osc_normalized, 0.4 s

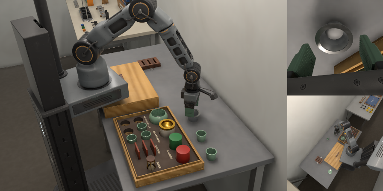R 390 -301 861, 0 1 -100, -77 -63 -1, 80. Base. Camera -351 -1250 1725, 39 74 -55, 86 -51 -7

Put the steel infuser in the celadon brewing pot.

[0.017, -0.014, -0.093, 0.000, 0.000, 0.000, -0.69, 0.000, 0.000, 0.000]
